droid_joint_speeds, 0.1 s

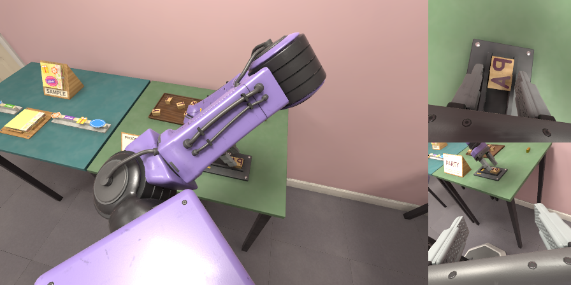R joints 141 115 46 140 109 77 -72, 335 -187 1110, 13 90 -43, 98 -17 -6, 94. L joints 118 -8 -44 128 130 -88 41, 376 357 892, 39 -42 -82, -75 -67 -1, 47. Torso joints 784. Base. Head 56 52. Camera 93 62 1493, 34 51 -79, 83 -56 0

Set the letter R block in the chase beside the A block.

[0.01, -0.02, -0.02, -0.01, 0.01, -0.03, 0.01, 0.00, -0.12, 0.51, -0.43, -0.65, -0.35, -0.24, 0.50, 0.50, 0.003, 0.000, 0.000, 0.00, 0.00, 0.00]
